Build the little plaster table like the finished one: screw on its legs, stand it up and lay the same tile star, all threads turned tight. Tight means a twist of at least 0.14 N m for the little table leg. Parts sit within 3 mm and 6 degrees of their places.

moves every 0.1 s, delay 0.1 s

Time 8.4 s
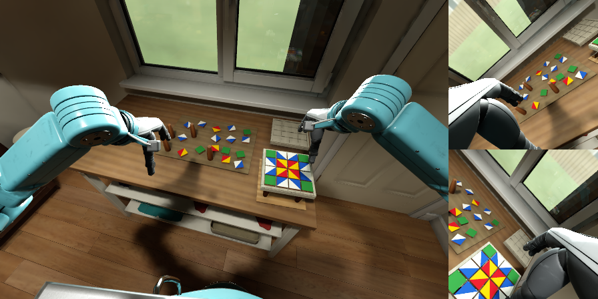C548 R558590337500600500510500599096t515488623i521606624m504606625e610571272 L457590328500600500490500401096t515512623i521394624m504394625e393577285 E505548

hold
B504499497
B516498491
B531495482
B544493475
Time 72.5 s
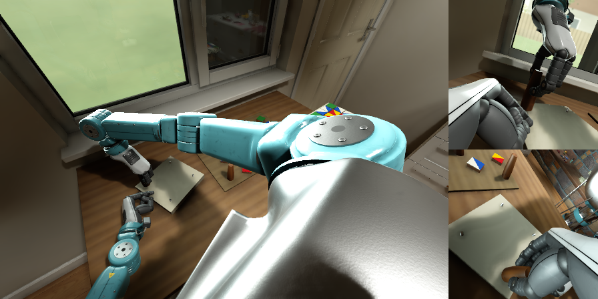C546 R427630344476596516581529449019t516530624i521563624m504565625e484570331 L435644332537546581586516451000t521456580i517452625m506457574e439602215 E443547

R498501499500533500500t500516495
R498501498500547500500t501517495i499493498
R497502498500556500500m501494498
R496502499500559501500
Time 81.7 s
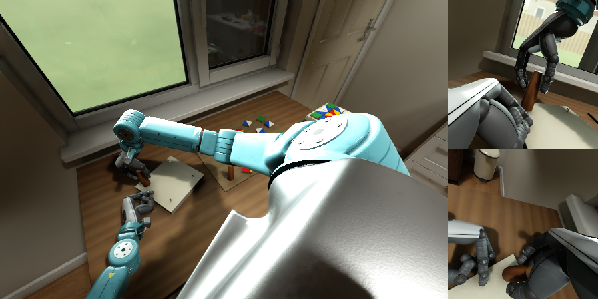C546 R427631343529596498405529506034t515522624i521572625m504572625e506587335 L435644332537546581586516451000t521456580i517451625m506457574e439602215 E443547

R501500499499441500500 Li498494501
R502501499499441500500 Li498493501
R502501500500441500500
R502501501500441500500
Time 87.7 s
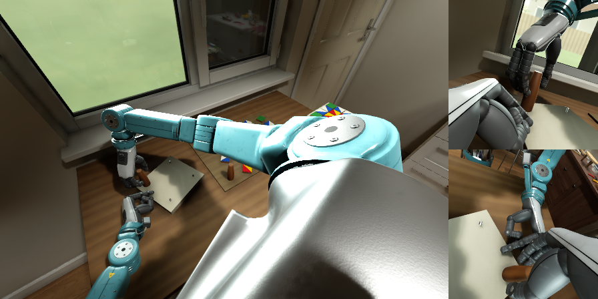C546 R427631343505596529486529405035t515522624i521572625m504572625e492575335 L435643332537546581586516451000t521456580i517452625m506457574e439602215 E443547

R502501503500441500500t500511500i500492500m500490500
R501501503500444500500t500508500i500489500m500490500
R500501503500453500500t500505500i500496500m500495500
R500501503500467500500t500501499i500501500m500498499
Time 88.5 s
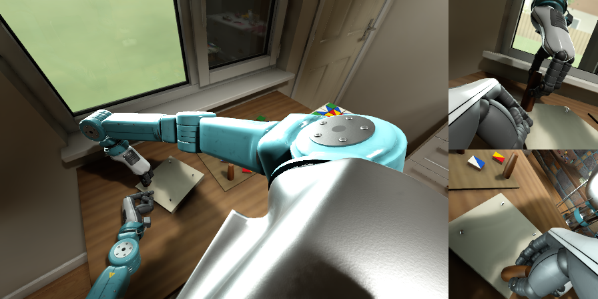C546 R427631344476596516580529448019t515530624i521565625m504565626e484570332 L435643332537546581586516451000t521456580i517452625m506457574e439602215 E443547

R498501499500545500500e506503504
R498501499501554500500
R497501500500558500500
R497501500500559500500
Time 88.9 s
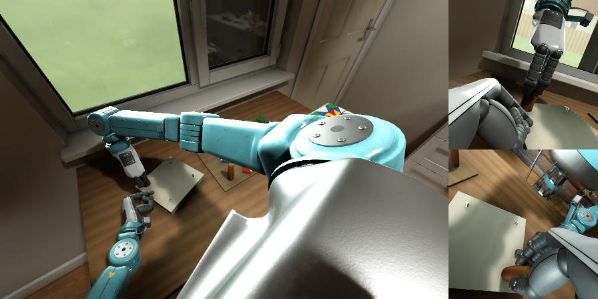C546 R427631344489596527538529412019t514530624i521564625m504565626e486571333 L435644332537546581586516451000t521456580i517452625m506457574e439602215 E443547

R497501501500559500500
R497501501500559500500 Li498497501
R497502502500559500500
R497502502501559500500
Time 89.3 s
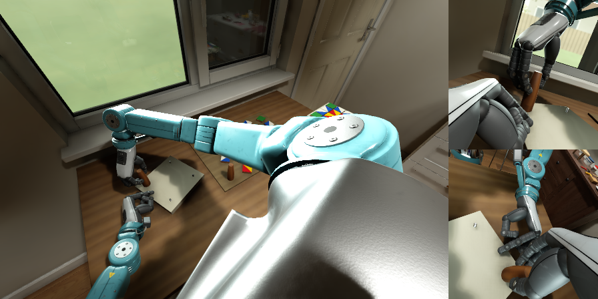C546 R427631343513596526459529414019t514530624i521564625m504565626e495578336 L435644332537546581586516451000t521456580i517452625m506457574e439602215 E443547

R498501503501559500500
R498501503500560500500e519512501
R498502503500560500500 Li499498501
R499502503500559499500
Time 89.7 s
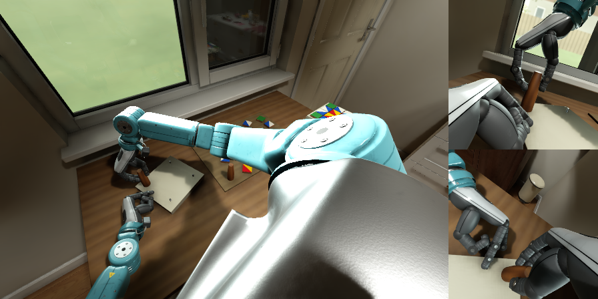C546 R427631343528596507408529475019t514530624i521564625m504565626e504584337 L435644332537546581586516451000t521456580i517452625m506457574e439602215 E443547

R500501503500559499500t503515496i500492498
R500502503500559500500t504516495i500491497
R501502503500559500500t503517495
R501501503500559499500i499491497
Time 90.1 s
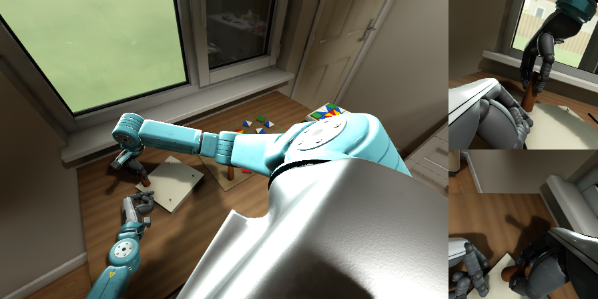C547 R426631343524596484420528553019t515530624i522564625m504565626e506589333 L435644332537546581586516451000t521456580i517453624m506457574e440602215 E443547

R501501502499559499500 Li498497501
R501501502500556500500t502511497i499494498m500495498
R501501501500547500500t501503500i500499500m500499500
R500501501500534499500t500499500i500501500m500501500
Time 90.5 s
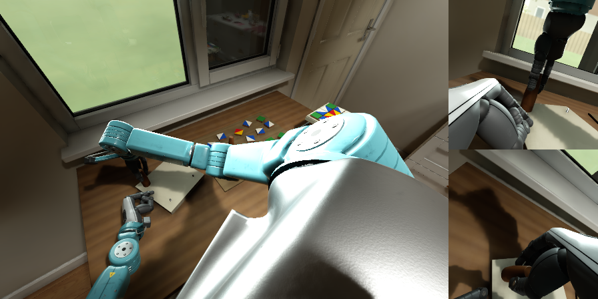C546 R426631344503596471486529595019t515530624i521564625m504565626e500593325 L435644333537546581586516451000t521456580i517452625m506457574e439602215 E443547

R500501500499517499500t500499500i500501500m500502500
Rt500498500i500502500m500503500
Ri500503500m500503500
R499502501500500500500t501494500i500507500m500506500
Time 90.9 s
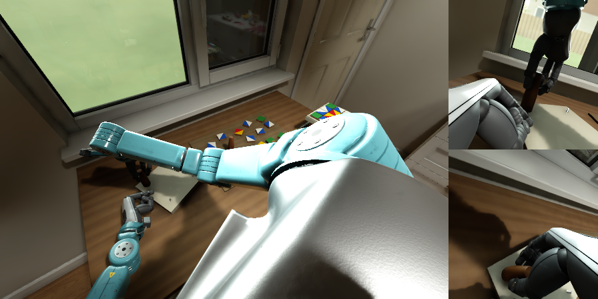C546 R426631344495596471516529594023t514528625i522566625m504567626e496593322 L435644332537546581586516451000t521456580i517452625m506457574e440602215 E443547

Ri500508500m500504500
Ri500504501
R499500500500497500500i499500501
R499500500500485500500t500499500i499498500
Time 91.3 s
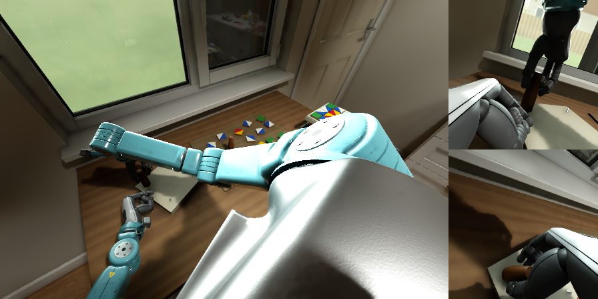C546 R426631344495596472516529594035t515523625i522573625m504572626e496593322 L435644332537546581586516451000t521456580i517452625m506457574e439602215 E443547

R499501501500472500500e513498514
R498501501500457500500
R497501500500447500500
R497501499499442500500
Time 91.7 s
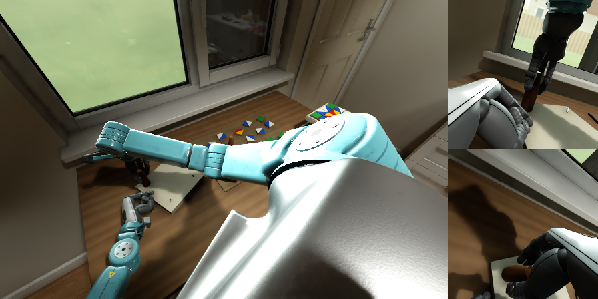C546 R426631344506596472480529594035t515522625i521571625m504572626e500592326 L435644332537546581586516451000t521456580i517452625m506457574e439602215 E443547

R498501498499441500500
R499500498499441500500
R499501498500441500500
R499500499499441500500
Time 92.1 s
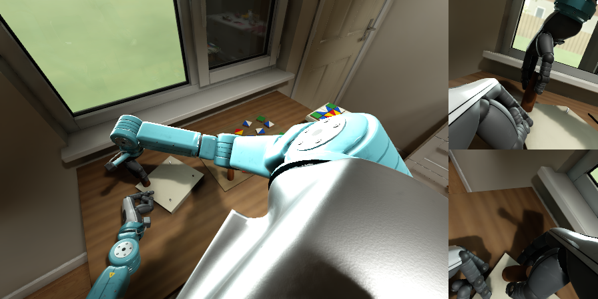C546 R427631343526596486417529547035t515522625i521571625m504572626e506589333 L435644332537546581586516451000t521456580i517452625m506457574e439602215 E443547

R500501499499441500500
R501501499499441500500
R502501499500441500500
R502500499500441501500
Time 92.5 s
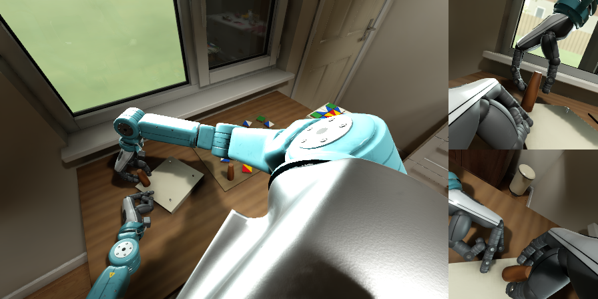C547 R427631343528596509410530468035t515522625i521571625m504572626e504583337 L435644332537546581586516451000t521456580i517452625m506457574e439602215 E443547

R502500500499441500500
R502501500500441500500
R501501501500441500500
R502501502500441500500
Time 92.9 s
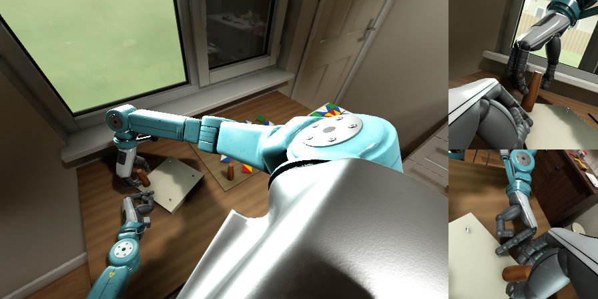C547 R427631343511596527465529411035t515522625i521571625m504572626e495577336 L435644332537546581586516451000t521456580i517452625m506457574e439602215 E443547

R502500502500441500500t500504500i500497500m500496500
R502501502500441500500t500509500i500491500m500490500
R501501503500443500500t500503500i500499500m500498500
R500501503500453500500t500509498i500495499m500497499
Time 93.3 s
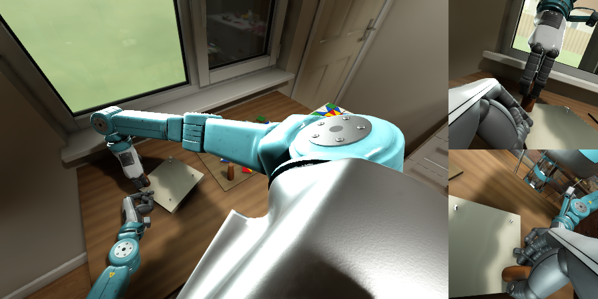C546 R427631344487596526544529415027t515526625i521568625m504567626e486571333 L435644332537546581586516451000t521456580i517452625m506457574e439602215 E443547

R500501503500465500500t500504500i500499500
R500500501500481500500t500499500i501500500m500499500
R499501501500496500500t500505499i500497499m500497499
R499501500500514500500t501513496i500492498m500495498
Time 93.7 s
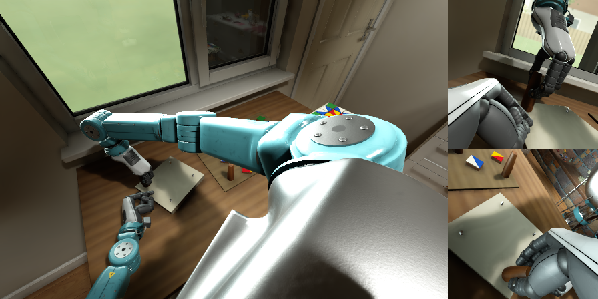C546 R427631344475596516581529449022t516529625i521566625m504566625e484570332 L435644332537546581586516451000t521456580i517452625m506457574e439602215 E443547

R499501500500529500500t501517495i499490497m500494498
R498501499500543500500t501513496i499492498
R498501499500553500500t501514496i499492498m501493498e510505507
R497501499500558500500
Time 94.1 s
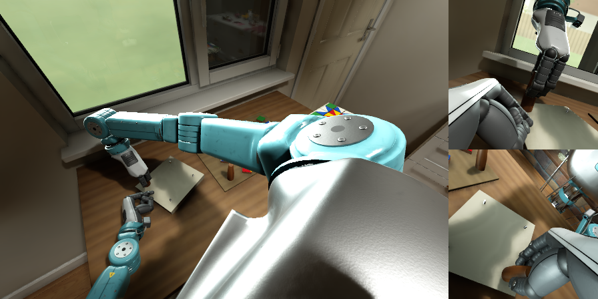C546 R427631344483596524557529423019t515531624i521564625m503565625e485571332 L435644332537546581586516451000t521456580i517452625m506457574e439602215 E443547

R497501500500559500500t502515496i500491498
R496501500500559500500t502517494i500490497
R496502501500559500500
R497502502500559500500t502517495i499491497m500492497
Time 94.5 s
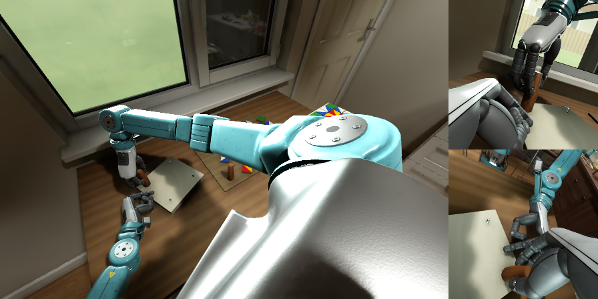C546 R427631343506596528480529406019t515530624i522564625m504565625e492575335 L435644332537546581586516451000t521456580i517452625m506457574e439602215 E443547

R497501502500559500500
R497502503500560500500
R498502503500560500500
R498501503500559499500
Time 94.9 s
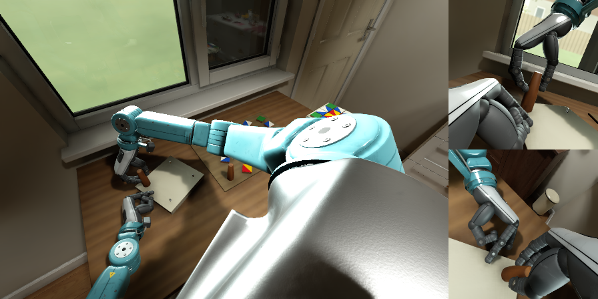C546 R427631343525596514416529454019t515530624i522563625m504565625e502582337 L435644332537546581586516451000t521456580i517452625m506457574e439602215 E443547

R499502503500559499500 Li499498500
R499502503500559500500
R500502503500559500500 Li499499500
R500502503499559499500e493509488 Li499498501
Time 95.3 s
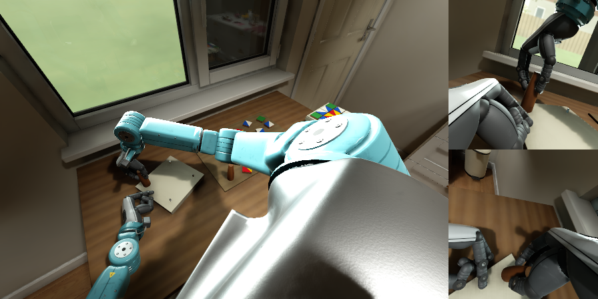C546 R426631343527596490410528533018t515530624i522564625m503565625e507588335 L434644333537546581586516451000t521456580i517452624m506457574e439602215 E443547

R501502503499559499500
R501502503500559500500 Li499500500
R502502502500557500500t501512496i499494498m501495498 Li499498500
R502501501500548499500t500504499i500498499m500499499
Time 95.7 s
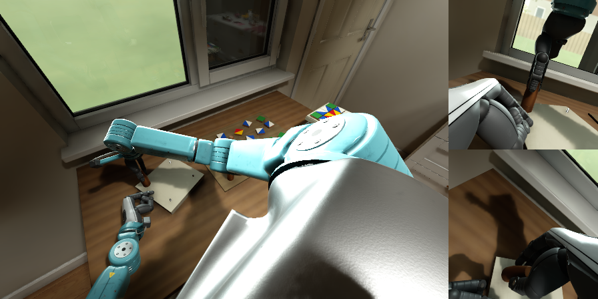C546 R426631344510596473465529589018t515530624i522563625m503564625e502591328 L435644332537546581586516451000t521456580i517452625m506457574e439602215 E443547

R501501501500535499500t500499500i500501500m500501500 Li499499500
R500501501500519499500t500499500i500501500m500502500 Li499499500
Rt501498500i500502500m500502500 Li499500500
Rt501498500i500503500m500503500
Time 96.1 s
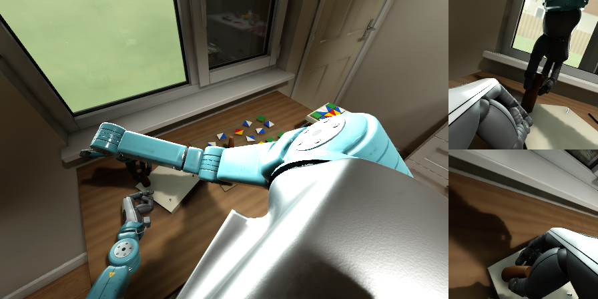C546 R426631344495596472515528595022t515528624i522565625m503566625e496592323 L435644333537546581586516451000t521456580i517452624m506457574e439602215 E443547

Rt501494500i500507500m500506500 Li500502499
Rt500494500m500505500 Li500503499
Rt500496500i500503500 Li500504499
R499501500501493500500
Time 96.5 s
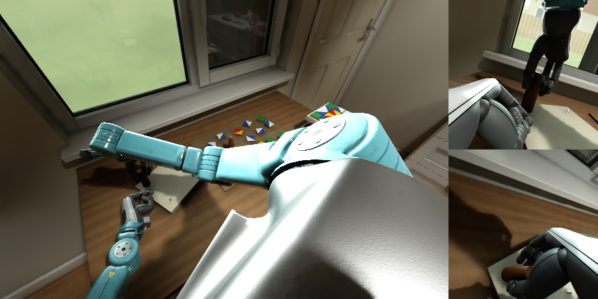C547 R426631344495596472516529595033t515523624i522571625m503571625e496592322 L434644332537546581586516451000t521456580i517452624m506457574e439602215 E443547

R499502500503481500500 Li501506497
R499503499504467500500m501500500 Li501507497
R498503499504454501500e524499519
R498503498504446502500 Li501506498
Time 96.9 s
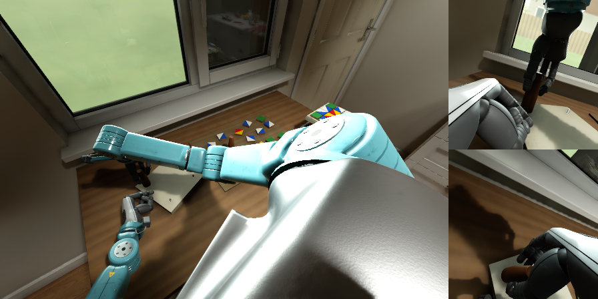C547 R427632344502597475491525596035t515522624i522572625m504572625e500593325 L434644333537546581586516451000t521456580i517453624m506457574e440602215 E443547

R500503498504443503500 Li501508497
R500503498503442504500 Li501508496
R500502499502443505500 Li501506497
R501502499501443505500
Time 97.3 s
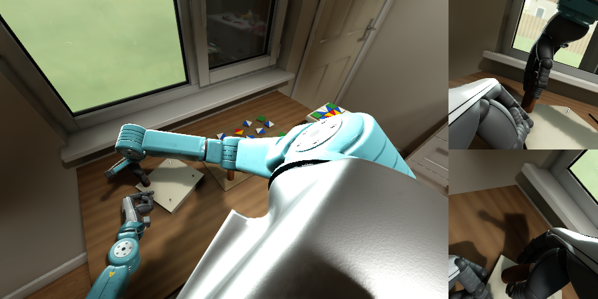C547 R427633343514598489423518561035t515522624i522572625m504572625e511591333 L434644333537546581586516451000t521456580i517454624m506457574e439602215 E443547

R502502499500443505500
R501502500499443506500
R501502501498445506500 L501511497
R501502502497445505500t500505500i499497500m500496500
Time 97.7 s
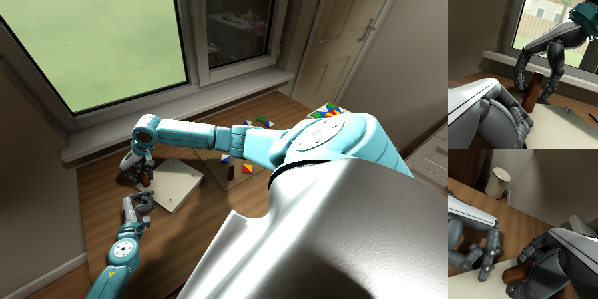C547 R427634343512599501402512484035t515522624i522572625m504572625e516586339 L434644333537546581586516452000t521456580i518454624m506457574e439602215 E443547

R500502502497444504500t500511500i499491500m500490500 Li501507497
R499502502496447504500i500490500m500489500
R498502502496457504500t500505499i500498500m500499500 Li501508496
R499502502496471503500t501514495i500493497m500499498 Li502509496
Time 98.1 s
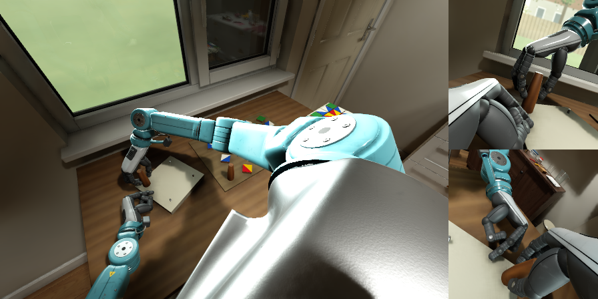C547 R427635344503600503441504419022t515529625i521566626m504564626e502579339 L434644333537546581586516452000t521456580i518455623m506457574e440602215 E443547

R499502502498486501500t502525490i499486495m500496497
R499502501500500500500t502527489i499483494m500493497 L503510496i501509496
R499501500501512500500t501527489i499481494m500491497 Li499509495
R499501500501524500500 L503507499
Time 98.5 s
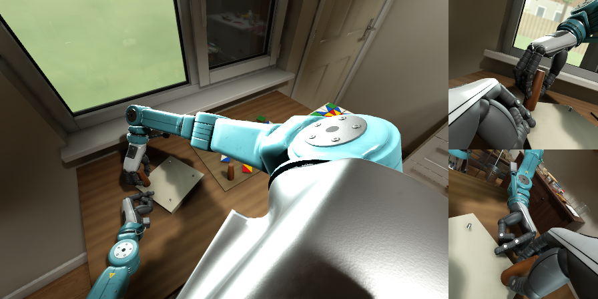C547 R427635344500600499463499407019t517531624i521566625m504564624e493575336 L434645332537546581586516451000t521456580i522457623m506457574e440602215 E443547

R499501500500535500500 L502509499
R500502501500541500500t502528489 L501513496
R500502501500543500500 L502513495
R499501501500540500500e536510505 L502512495
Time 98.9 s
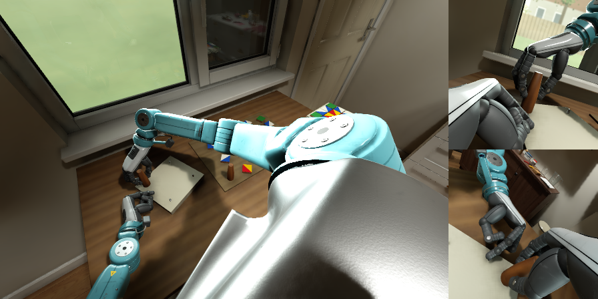C547 R427635344501600500426500432018t516531624i522565625m504563624e508583339 L434644333537545581586516452000t521456580i518458622m506457574e440602216 E443547

R499501501500533501500 Li502508496
R499501501500522501500
R499501501500511501500
hold
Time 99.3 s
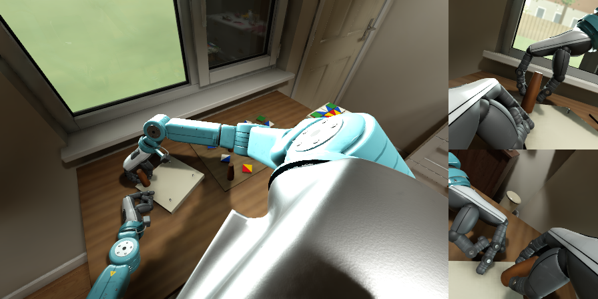C547 R427635344500600499404500473018t515531624i522565625m504563624e520586340 L434644333537545581586516452000t521456580i518458622m506457574e440602216 E443547

Li502508496
hold
hold
R499501501501507500500
R499501501501515499500
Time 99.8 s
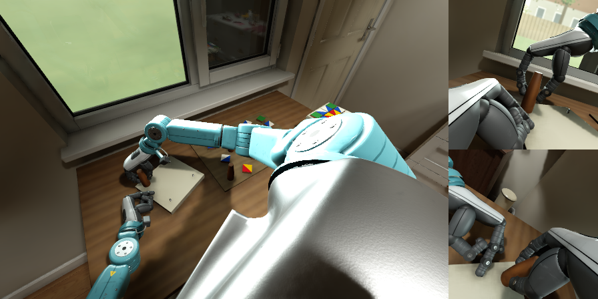C547 R427635344499600499403499476018t515531624i522565625m504563624e520586340 L434644333537545581586516452000t521456580i518458622m506457574e440602215 E443547

R499501502500520500500
R499501502500521500500
R499501502500521500500 Li502508496
R499501502500521500500
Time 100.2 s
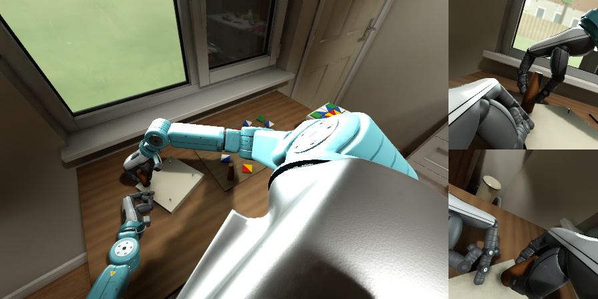C547 R427635343500600499400500501018t515531624i522565625m504563624e523588339 L434644333537545581586516452000t521456580i518458622m506457574e440602216 E443547

R499501501501521500500
R499501501501521500500
R500501502501521500500
R500501502500521500500
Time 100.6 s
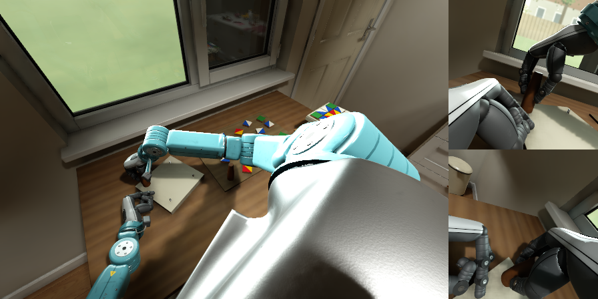C547 R427635343499600499405499530018t513531624i522565625m504564624e523592336 L434644333537545581586516452000t521456580i518459622m506457574e440602216 E443547

R500502502500521499500t507528488i498482493m501492497
R500501501500497500500
Li502507496
hold
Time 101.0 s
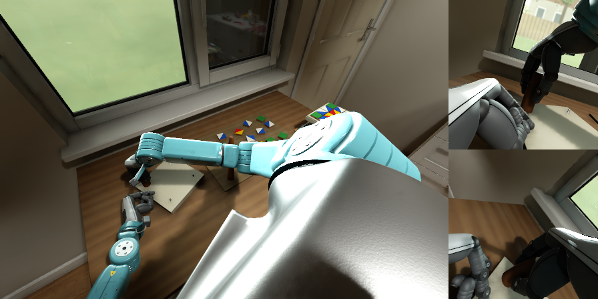C546 R427635343499600499411500546018t512531624i522564625m504564625e522595333 L434644333537545581586516452000t521456580i518459622m506457574e440602216 E443547

hold
L502511495
R499500501500501500500
R499500501500508499500t507528489
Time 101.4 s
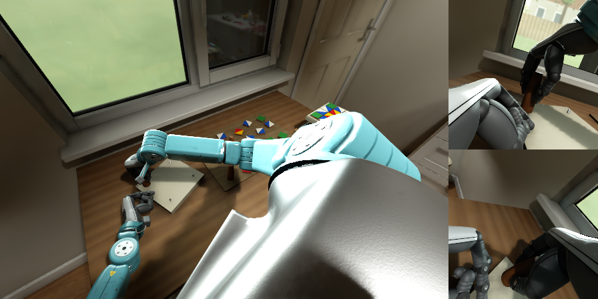C547 R427635343499600499409499541018t514531624i522565625m504564624e523594334 L434644333537545581586516452000t521456580i518459621m506457574e440602215 E443547

R500499502501515498500
R500499502501512499500
Li502507497
hold
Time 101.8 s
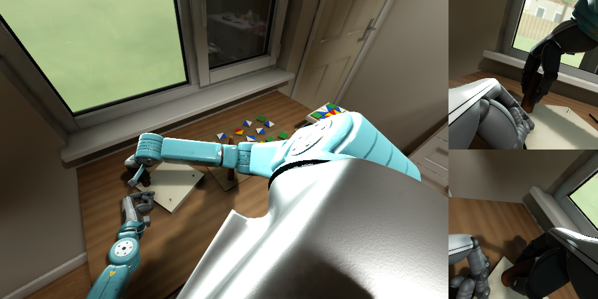C547 R427635343500600500415500553019t513531624i522565625m504564625e521596331 L434644333537546581586516452000t521456580i519459621m506457574e440602215 E443547

hold
R500500502500507499500t509528489
R500500502500512500500
R500500502500509500500
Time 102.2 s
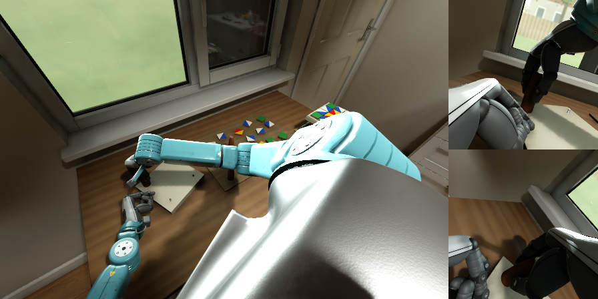C547 R427635343500600500417500556019t513531624i522565625m504564625e520596331 L434644333537546581586516452000t521456580i519460621m506457574e440602215 E443547

Li501505497
Rt510528488
Li501504498
Li500503498
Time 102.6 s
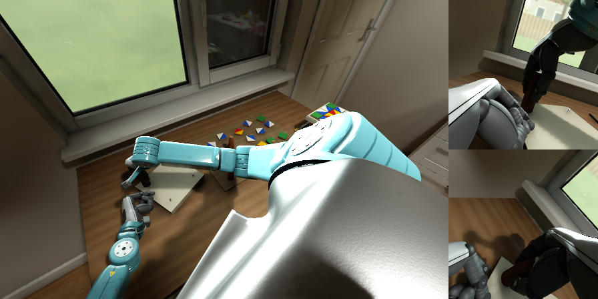C547 R427635343500600500422500562019t513531624i522565625m504564625e519597329 L434644333537546581586516452000t521456580i519460621m506457574e440602215 E443547

Rt506515495i499491497m500496498 Li500504498
Rt499500500i500499500m500499500 Li500505497
Rt500499500i500501500m500501500 Li500504498
Rt500499500i500502500m500502500 Li500505498
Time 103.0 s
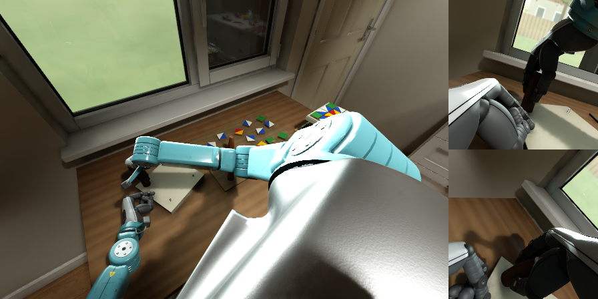C547 R427635343500600500422500562020t513529624i522565625m504565625e519597329 L434644333537546581586516451000t521456580i519460621m506457574e440602215 E443547

Rt500499500i500502500m500503500 Li500504498
R500500501t500498500i500502500m500503500
Rt501490500i499509500m500508500
Li500502499
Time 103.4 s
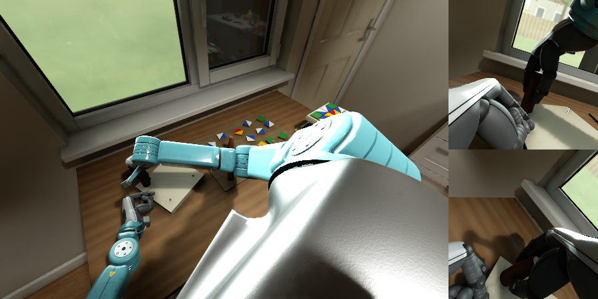C547 R427635344500600500422500563025t513527624i522568625m504568625e519597330 L434644333537546581586516451000t521456580i519460621m506457574e440602215 E443547

Rt502493500i499505500
Rm500502500
hold
Li499502499
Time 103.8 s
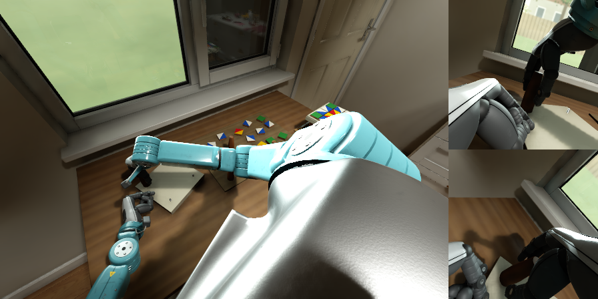C547 R427634344500600500422500563042t515518624i521576625m504575625e519597330 L434644333537546581586516451000t521456580i518459621m506457574e440602215 E443547

Li499501499
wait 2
R500486500
R500471501
R500460504500499500500
R504459508500495499500 L501510496i500502499
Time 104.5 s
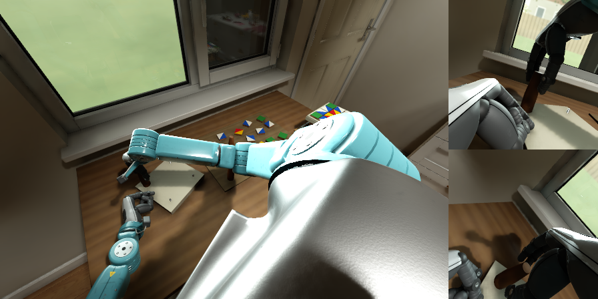C547 R427626344500600500422500563042t515518624i521575625m504575625e518596331 L434644333537546581586516451000t521456580i518459621m506457574e440602215 E443547

R520469517500483499500 Li500503499
R538484527500470499500
R552494526499463500500 Li500504498
R558498520499462500500 Li500503498
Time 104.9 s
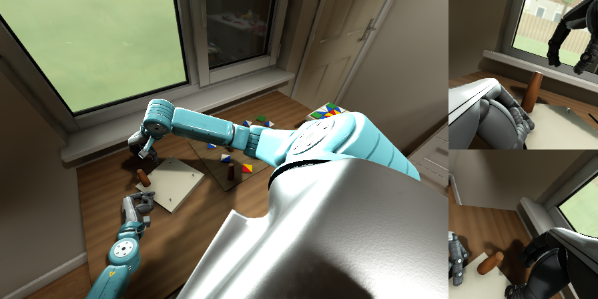C547 R438615351501600501407501537042t515518624i521575625m504575625e527588339 L434644333537546581586516451000t521456580i518459622m506457574e440602215 E443547

R560500514499462500500
R561502511499462500500
R561504508499462500500
R561505506499462500500
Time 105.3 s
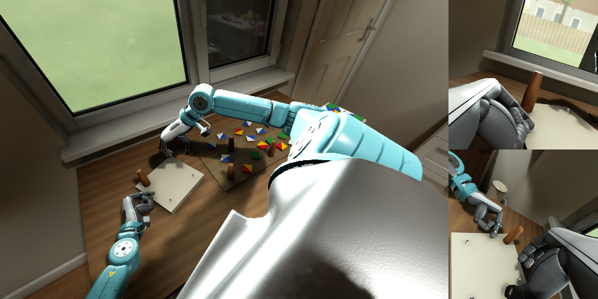C547 R463615356501600501402501483042t515518624i521575625m504575625e553574346 L434644333537546581586516451000t521456580i518459621m506457574e440602215 E443547

R561506503499462500500 Li500504498
R561508500499463500500
R560510496500463500500 Li501505498
R558512493500464499500e516482496
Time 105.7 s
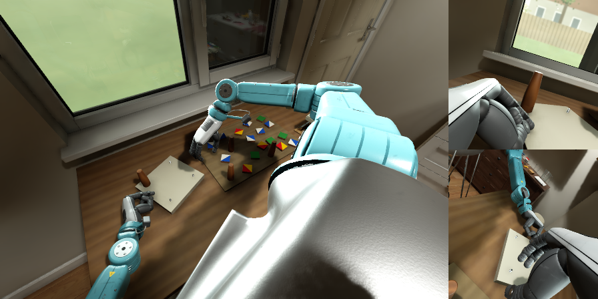C547 R489618356499600501425500434042t515518624i521575625m504575625e567560346 L434644333537546581586516451000t521456580i518459621m506457574e440602215 E443547

R548512491499469499500e512495494
R536510492499477499500
R521507495500487499500
L501510497
